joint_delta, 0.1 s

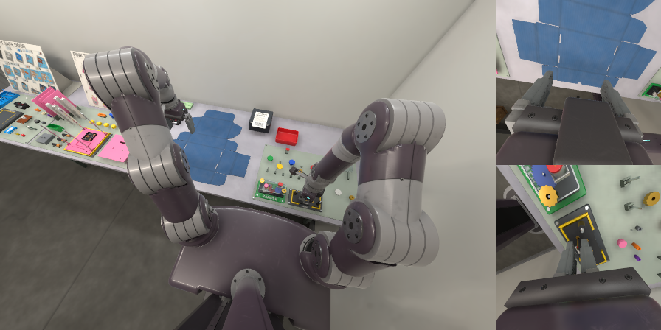R joints -7 14 36 126 0 5 112, 297 -161 58, -1 0 -100, 96 -27 -1, 14. L joints 33 27 6 95 0 53 -33, 417 417 212, 0 0 -100, 0 -100 0, 94. Torso joints 698. Base. Camera 7 17 753, 48 12 -87, 24 -97 0

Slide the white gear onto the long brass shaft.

R499501501499499499502500 B500500500
